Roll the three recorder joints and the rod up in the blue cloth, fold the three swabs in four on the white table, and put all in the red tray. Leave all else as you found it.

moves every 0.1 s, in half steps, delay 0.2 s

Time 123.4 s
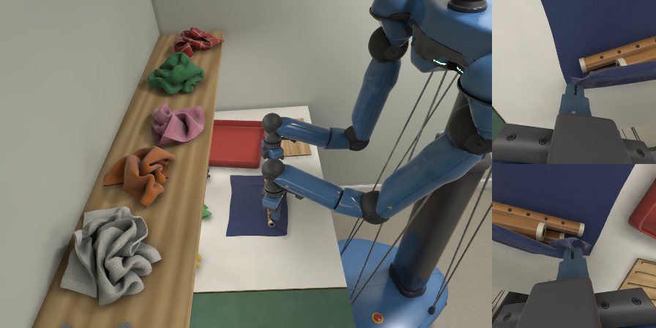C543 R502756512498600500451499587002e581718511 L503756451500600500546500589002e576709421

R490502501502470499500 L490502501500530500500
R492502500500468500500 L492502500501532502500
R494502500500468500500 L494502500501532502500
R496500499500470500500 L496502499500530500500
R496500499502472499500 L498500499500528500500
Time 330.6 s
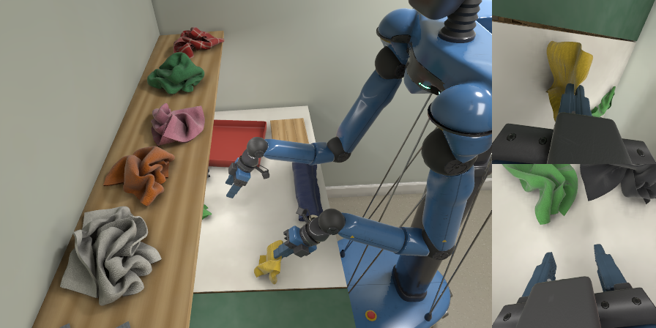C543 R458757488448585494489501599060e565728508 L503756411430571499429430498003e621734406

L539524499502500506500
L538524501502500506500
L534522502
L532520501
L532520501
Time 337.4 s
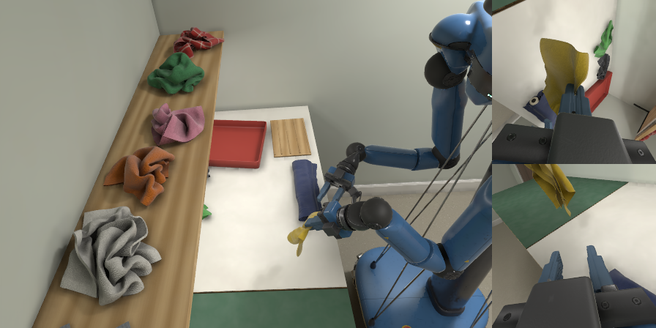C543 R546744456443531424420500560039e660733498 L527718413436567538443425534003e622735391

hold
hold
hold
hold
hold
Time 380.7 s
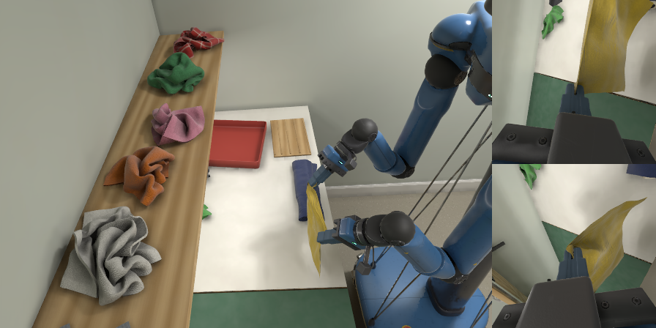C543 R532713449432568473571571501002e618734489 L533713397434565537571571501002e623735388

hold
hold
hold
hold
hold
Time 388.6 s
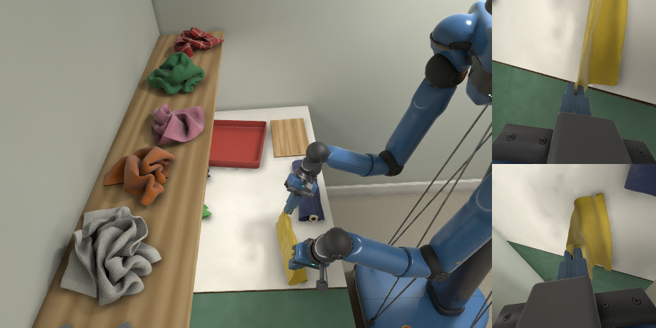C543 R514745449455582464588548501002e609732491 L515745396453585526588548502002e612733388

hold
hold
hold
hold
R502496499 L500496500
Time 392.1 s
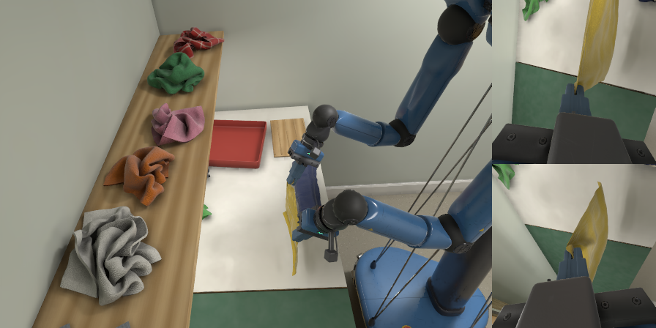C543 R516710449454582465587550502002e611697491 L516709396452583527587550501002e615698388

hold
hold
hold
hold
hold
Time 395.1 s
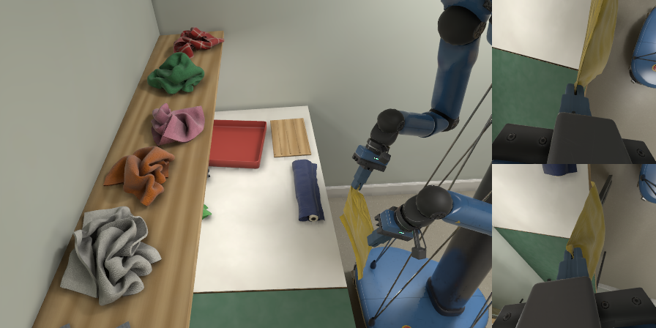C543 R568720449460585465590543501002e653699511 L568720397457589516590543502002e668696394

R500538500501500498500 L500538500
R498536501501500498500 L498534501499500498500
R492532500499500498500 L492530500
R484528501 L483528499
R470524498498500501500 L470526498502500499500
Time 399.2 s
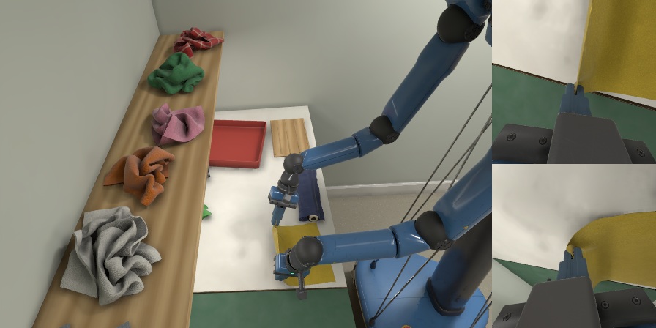C543 R503759447466586462593537501002e599693489 L505758395464591522593537502002e606696389

R523496500500500508500 L535494500500500508500
R521500500500500508500 L534500501500500508500
R521502502498500509500 L534502502500500508500
R524502503500500508500 L536502502500500508500
R526504503501500510500 L538502501500500508500
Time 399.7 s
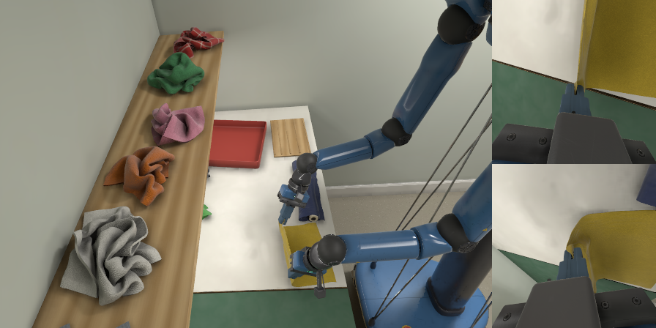C543 R508758447459583462590544501002e607696491 L514757395456587522590544502002e618699389

R526506503501500510500 L538502503499500511500
R526506503500500508500 L538504503499500511500
R524506503498500509500 L538504503500500508500
R526510503499500511500 L536508502500500508500
R528514504501500510500 L536516502498500509500
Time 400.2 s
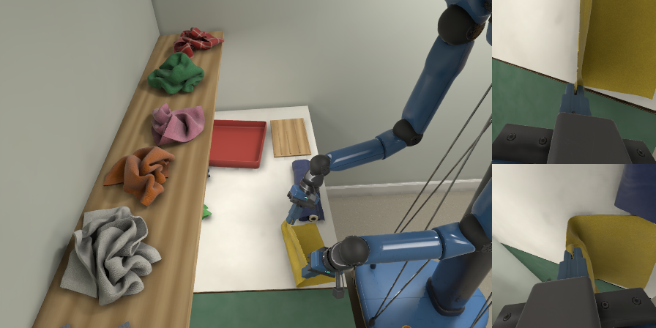C543 R515759448453579462586552501002e618699493 L525758396449583521585552502002e632701391

R528518504500500508500 L538522501498500509500
R526520505500500508500 L537524504501500510500
R524520505501502510500 L532524503501500510500
R522518504500502508500 L530524502500500508500
R520518503499500504500 L525522501
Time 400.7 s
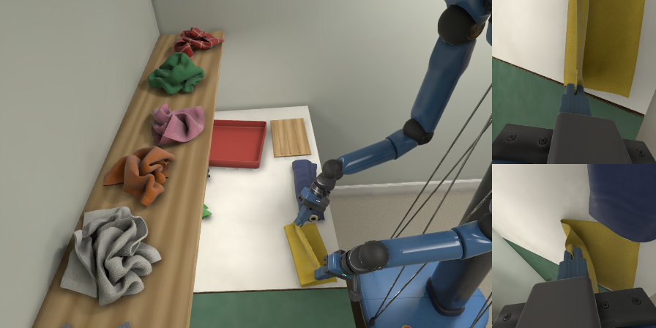C543 R523764449446575461581559501002e627701496 L535763397442579521581559502002e646701392

R518518503501500502500 L523522501
R515516502 L519520501
R513514502 L517518501
R509510502 L513512500
R505508503 L509508502
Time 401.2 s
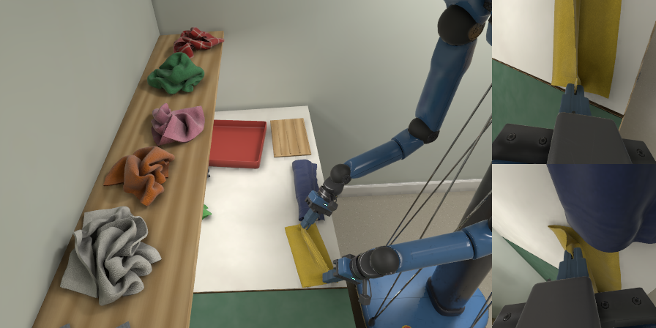C543 R528769449443573461579562501002e633701498 L541769398440577521579561502002e652700392

R502504501 L506504500
L502502499
hold
hold
hold
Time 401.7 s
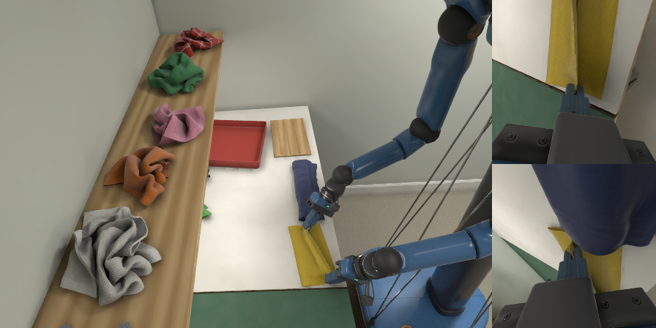C543 R530770449443573461579562501002e634701498 L542770398440577521579561502002e653700393

R504500501499500502500 L504500499499500502500
R511500501 L506502500
R517500501499498502500 L511502501501500502500
R521500500499498502500 L511500501501500504500
R519500501497498503500 L509500502
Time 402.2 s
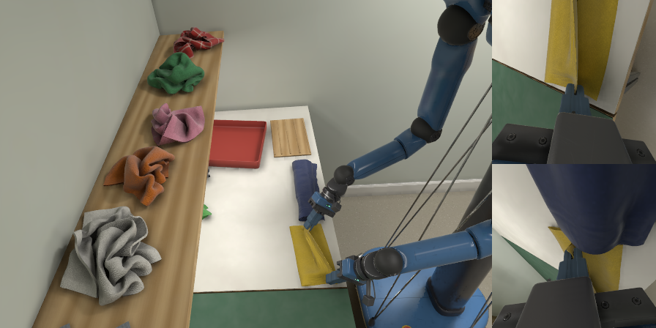C543 R531770449443572460578563501002e635701499 L543771398439576521578562502002e654700393

R513502500 L509502502499500502500
R506502500499500502500
hold
hold
hold
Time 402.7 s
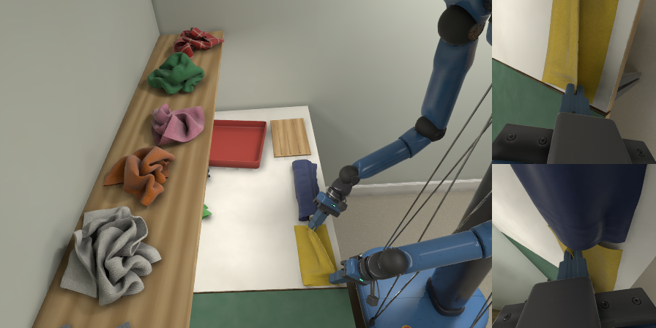C543 R535770449441570458576565501002e639701500 L546771398437575521577564502002e657699393

R500500500500500500512 L499498498500500500510
R500500500502500499500 L501498496
R500500500505502496500
R500498500508506493500
R500498500510508491500
R500500500510510491500
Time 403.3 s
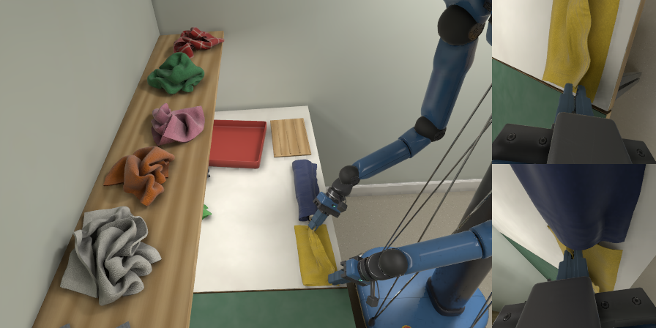C543 R535770449442571460577564501008e639701500 L546771398437575521577564502012e657699393

R508502500510508491500 L506500498
R520502498510506491500 L512498499
R529500500508506491500 L518496499500500500503
R535500500506504492500 L522496498
R537500499505502494500 L522492498
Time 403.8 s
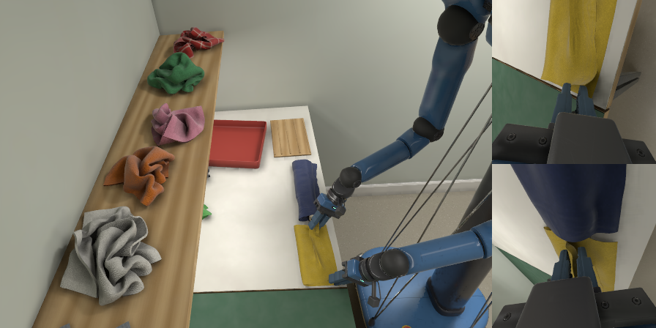C543 R537771449446579471582557501014e637701500 L547771397437575521577564502012e658699393

R537498499 L520488498
R535498500 L519484501
R532494501 L517480501
R530478504 L515474500498500494500
R528462504501500502500 L513470500496498487500
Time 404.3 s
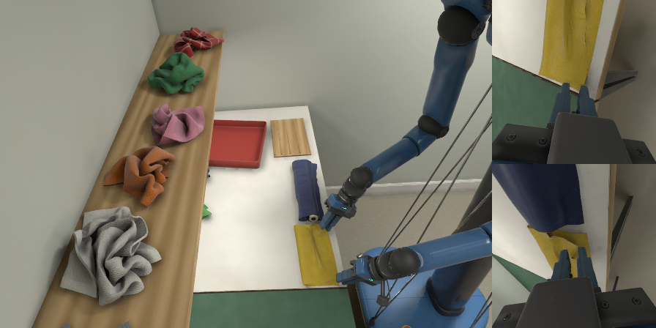C543 R547770449449582475585553501014e643701503 L553768397437575521577564502015e664697394

R523458506 L509472502495496485500
R516462506499500502500 L506478500495496485500
R507476504 L502486499
hold
R500500500
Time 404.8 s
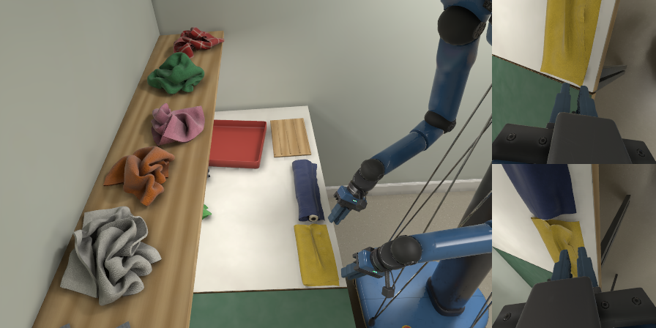C543 R554761450447581475584554501014e650699509 L556761397445582517583556501015e666697393

hold
R499500498501500498506 L501500498500500500503
R490502495507502489500 L501498496499500498500
R478504490513504480511 L502494493499500498505
R466508485515506475500 L501490489499500498500
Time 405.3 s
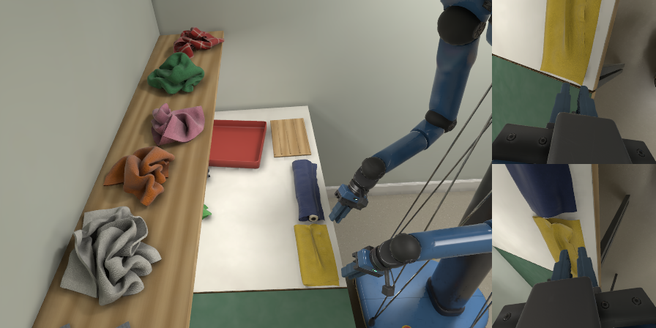C543 R554761450449582476585553501014e650699509 L556761397446583516584554501015e666697393

R455510480515506475506 L501490483501500498500
R450512477515506475500 L502486479501500498500
R450512477515506473505 L505484476499500498505
R456512479515506473500 L505484476499500498500
R466512483514504475500 L505484476
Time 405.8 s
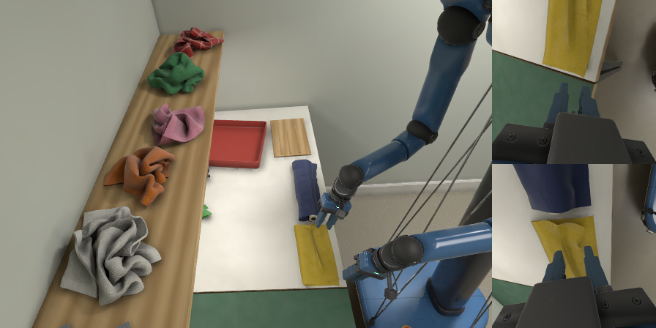C543 R541764445471596492596529502036e625700492 L557757392448584517585553501025e665697396

R478516490509502481500 L504484478499500498500
R486518494504502484500 L503488482499500496505
R491522497502500485500 L502490487
R491522497500500485500 L502494491501500498500
R493522496500500485500 L501498498
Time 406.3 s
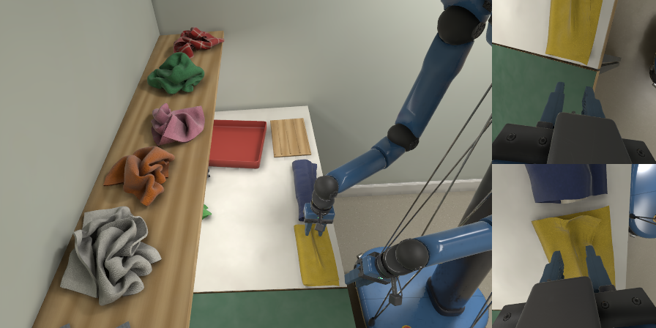C543 R535768442489599500599511501036e610696484 L558754386450585516586551501030e664697398

R495520497500500485500
R498516499
R500514500
R502512499
R500506500 L502498499
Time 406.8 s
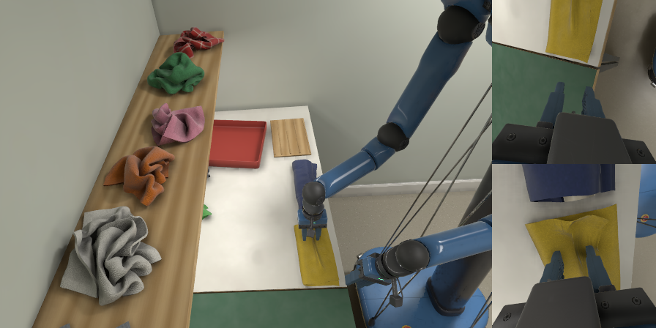C543 R534774441500600500600500501036e601692479 L558753386451585517587550502030e663697399

R500504500
hold
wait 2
R502502501500500500504
R504502501500500500508
R506502500
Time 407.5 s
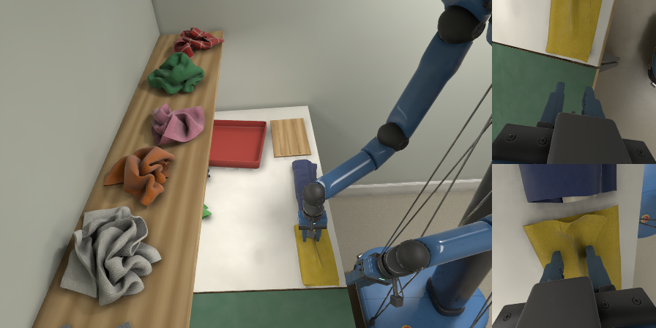C543 R534775441500600500600500501036e600692479 L558753386450585517587550502030e663697399

R507502502500500500512
R507502502
R507502502500500500504
R507502502
R507502502500500500505
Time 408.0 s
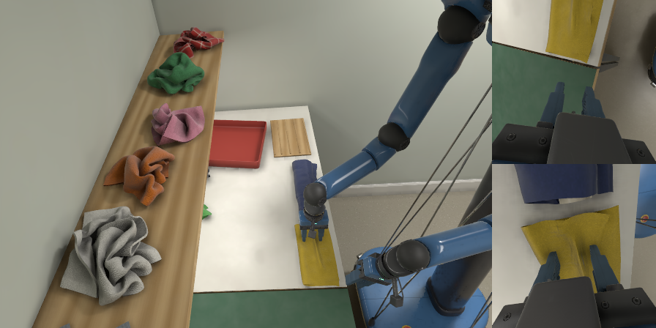C543 R535775441500600500600500501051e601692479 L558753386450585517587550502030e663697399

hold
R504502501500500500504
R507502502
R507504502500500500504
R507502502
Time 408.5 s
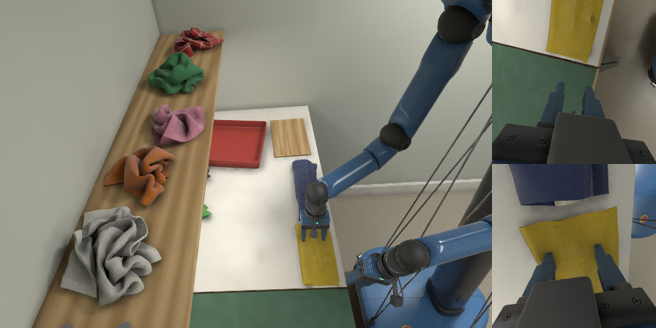C543 R536775442500600500600500501060e603693480 L558753386450585517587550502030e663697399

R507502502500500500505
R507504502
hold
hold
hold
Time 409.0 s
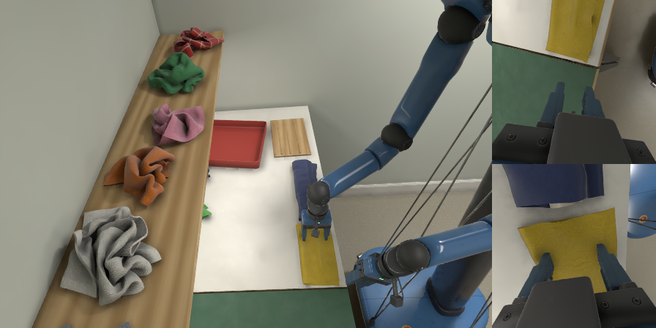C543 R537775442499600499600501501067e604694481 L558753386450585517587550502030e663697399

hold
R502498499
R502492499
R501488496
R500486492500500500497
R496490478
R496494464
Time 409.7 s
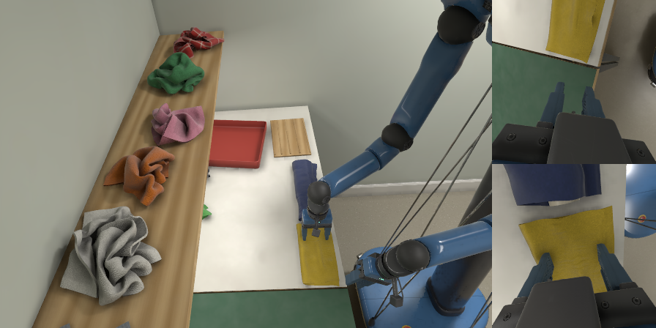C543 R538773441500600500600500501068e605694481 L558753386450585517587550502030e663697399

R495496447
R495496439
R497498447
R497500461
R498498480
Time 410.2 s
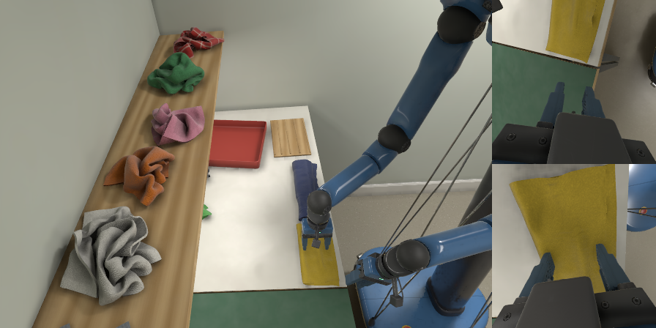C543 R536772429500600500600500501065e600690474 L558753386450585517587550502030e663697399

hold
hold
R500500500
hold
hold
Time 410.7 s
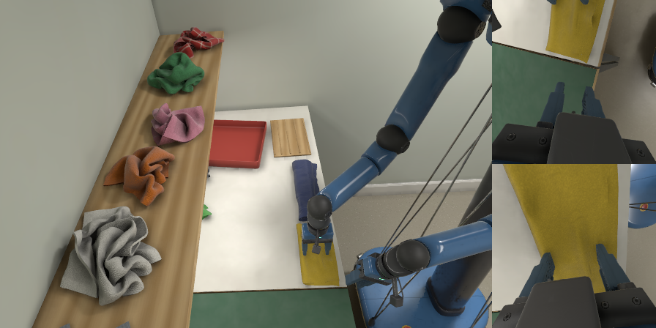C543 R536772425500600500600500501065e597688470 L558753386450585517587550502030e663697399

R500504500
R502506499
R502510501
R502512501
R502512499
R502508499
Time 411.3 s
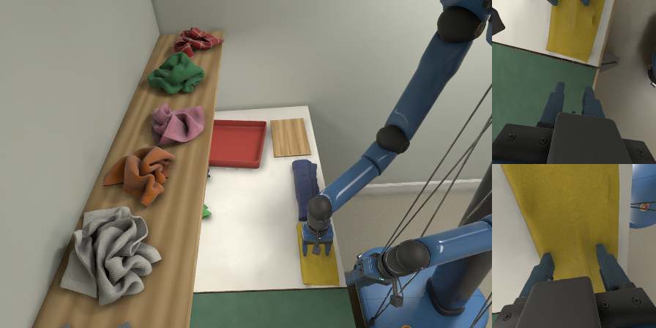C543 R536773425500600500600500501065e597687470 L558753386450585517587550502030e663697399

R500504500
R500502500500498500500
R499502498500492500500
R499502496500484500500
R500502494500480500500
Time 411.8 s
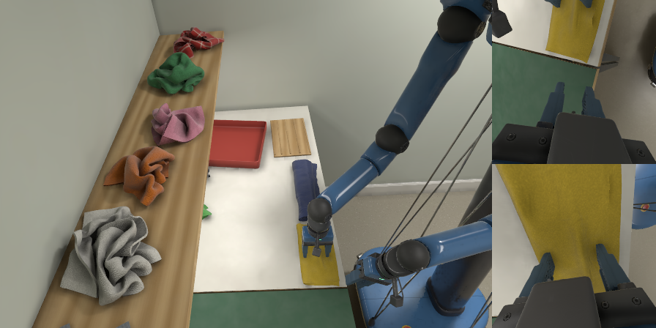C543 R536775425500600500600500503065e596687469 L558753386450585517587550502030e663697399

R500502492500478500500
R497502490501478502500
R497502490501480502500
R498502492500480500500
R496502495500480500500
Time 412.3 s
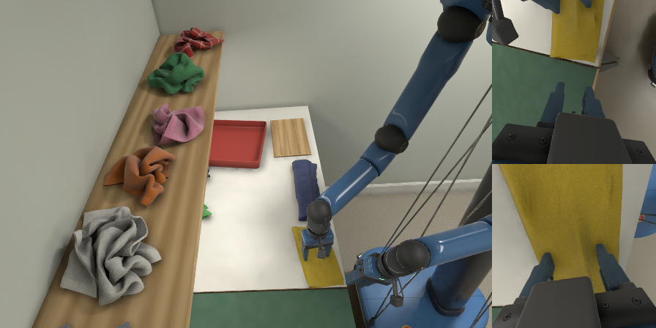C543 R536775423500600500598500520065e595685468 L558753386450585517587550502030e663697399

R497502497500476500500
R498502499498474501500
R496502501498472501500
R497502503501472502500
R497502503501472502500
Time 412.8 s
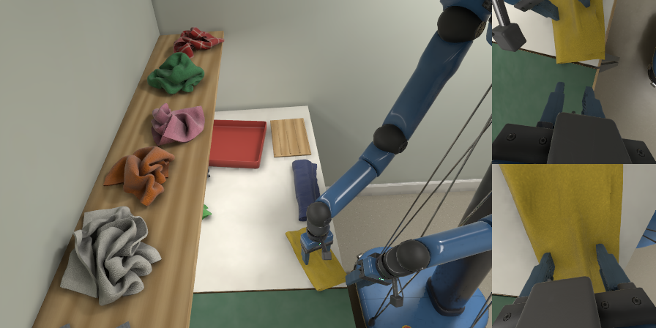C543 R535775421500600500592500540065e593684466 L558753386450585517587550502030e663697399

R498502501500472500500
R498502501500474500500
R498502501500474500500
R498502501500472500500
R496502501498472501500
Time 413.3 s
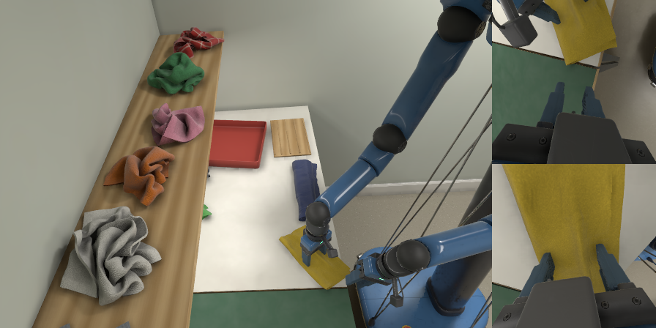C543 R535775422500600500578500562065e593684466 L558753386450585517587550502030e663697399

R499502502498472501500
R499502502501472502500
R498502501501474502500
R498502501500476500500
R499502502500476500500
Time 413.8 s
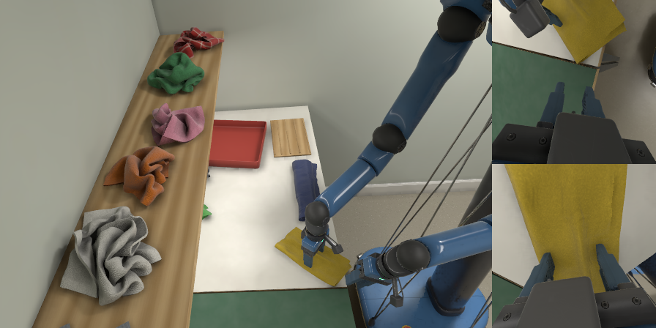C543 R534775422500600500559500581065e592683466 L558753386450585517587550502030e663697399

R499502502500476500500
R499502502498478501500
R499502502498478501500
R501502502500476500500
R499502502500476500500
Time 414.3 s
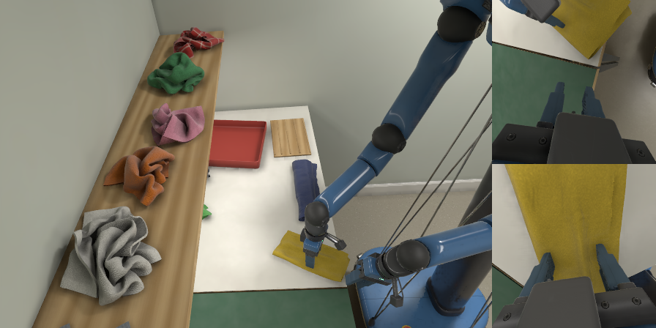C543 R534775422500600500540500592065e592683466 L558753386450585517587550502030e663697399

R499502502500476500500
R499502502500476500500
R501502502498476501500
R501502502498476501500
R501502502500476500500
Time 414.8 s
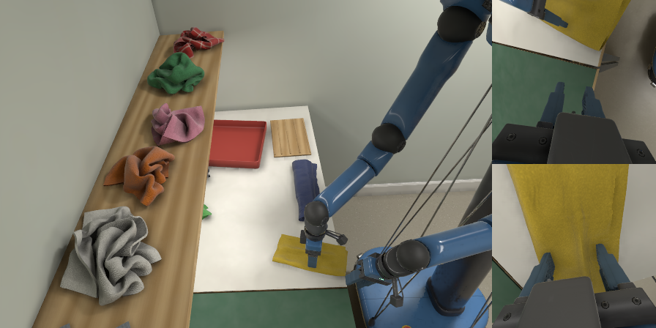C543 R534775422500600500518500598065e592683466 L558753386450585517587550502030e663697399

R498502501500478500500
hold
R500502500500496500500
hold
hold
